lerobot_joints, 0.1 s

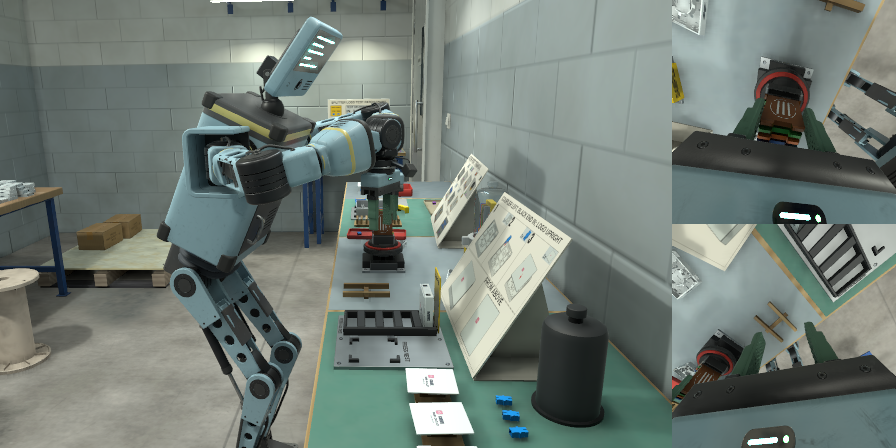R joints 115 58 -77 109 -85 103 -107, 468 -301 204, 0 0 -100, -35 -94 0, 56. L joints 130 6 -102 93 -76 79 4, 442 -44 160, 1 0 -100, -99 -16 0, 53. Torso joints 423. Base. Camera 629 -1511 506, -21 95 -24, 98 21 -1
{"right_j1.pos": 114.9, "right_j2.pos": 57.7, "right_j3.pos": -76.7, "right_j4.pos": 109.2, "right_j5.pos": -85.5, "right_j6.pos": 102.8, "right_j7.pos": -107.4, "right_grip.pos": 51, "left_j1.pos": 129.9, "left_j2.pos": 5.7, "left_j3.pos": -101.5, "left_j4.pos": 93.1, "left_j5.pos": -75.7, "left_j6.pos": 79.3, "left_j7.pos": 3.7, "left_grip.pos": 49, "t1.pos": 423.1, "forward.pos": 0.0, "left.pos": 0.0, "turn_left.pos": 0.0}

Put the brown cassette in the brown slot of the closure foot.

{"right_j1.pos": 114.9, "right_j2.pos": 57.7, "right_j3.pos": -76.7, "right_j4.pos": 109.2, "right_j5.pos": -85.5, "right_j6.pos": 102.8, "right_j7.pos": -107.4, "right_grip.pos": 51, "left_j1.pos": 129.9, "left_j2.pos": 5.3, "left_j3.pos": -101.8, "left_j4.pos": 92.9, "left_j5.pos": -75.8, "left_j6.pos": 79.5, "left_j7.pos": 3.9, "left_grip.pos": 62, "t1.pos": 422.9, "forward.pos": -0.1, "left.pos": -0.1, "turn_left.pos": 0.0}
